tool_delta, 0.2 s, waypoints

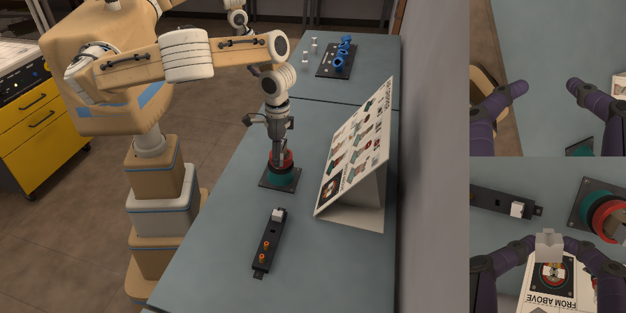R 72 592 686, 1 100 0, 15 0 99, 21, tips 0 -18 144, 0 20 146. L 76 601 1221, 40 91 -4, 84 -39 -38, 40, tips 0 28 146, 0 -28 147. Base. Camera 780, -5 64 77, 100 7 0

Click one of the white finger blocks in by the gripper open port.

R498524488500500466485t500532482i500454469 L500500500500500500501i500500500 B500500500
